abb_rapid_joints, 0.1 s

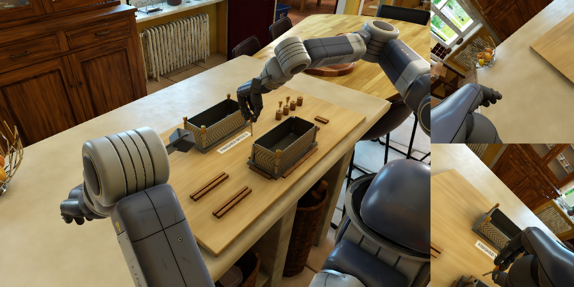R joints 33 101 -83 100 66 -87 69, 521 -108 199, -2 -9 -100, 100 -5 -1, 7, tips 15 34 125, 21 55 126, 4 56 125, -13 49 121, -27 51 109. L joints 86 84 -52 104 83 -93 14, 419 404 268, 0 0 -100, -100 0 0, 96, tips 15 12 123, 21 -106 124, 4 -106 125, -13 -107 122, -28 -104 102. Torso joints 614. Base. Camera 81 538 677, 54 -60 -60, -75 -66 -1
T_ROB_R: MoveAbsJ [32.7,100.6,-83.1,100.4,65.9,-87.1,69.2], vmax, fine, tool0;
T_ROB_R: g_MoveTo 7.0;
T_ROB_R: Set_thumb [14.9,33.9,124.6];
T_ROB_R: Set_index [21.0,55.4,126.2];
T_ROB_R: Set_middle [3.7,56.5,125.4];
T_ROB_R: Set_ring [-12.7,49.4,121.3];
T_ROB_R: Set_little [-27.3,51.5,109.1];
T_ROB_L: MoveAbsJ [86.1,84.1,-51.8,104.4,83.4,-92.7,13.7], vmax, fine, tool0;
T_ROB_L: g_MoveTo 96.0;
T_ROB_L: Set_thumb [15.0,12.0,123.1];
T_ROB_L: Set_index [21.1,-105.6,124.2];
T_ROB_L: Set_middle [4.0,-106.2,125.3];
T_ROB_L: Set_ring [-12.5,-106.9,121.5];
T_ROB_L: Set_little [-28.1,-104.4,102.2];
Set_torso [614.1];
Set_base [0.0,0.0,0.0];

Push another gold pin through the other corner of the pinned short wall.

T_ROB_R: MoveAbsJ [31.5,100.2,-83.5,100.4,65.4,-87.3,70.3], vmax, fine, tool0;
T_ROB_R: g_MoveTo 0.0;
T_ROB_R: Set_thumb [16.1,42.0,122.5];
T_ROB_R: Set_index [20.6,49.5,123.9];
T_ROB_R: Set_middle [4.1,54.1,124.6];
T_ROB_R: Set_ring [-12.7,49.3,121.3];
T_ROB_R: Set_little [-27.4,51.4,109.1];
T_ROB_L: MoveAbsJ [86.1,84.2,-51.7,104.4,83.4,-92.8,13.7], vmax, fine, tool0;
Set_base [-0.1,0.0,0.0];
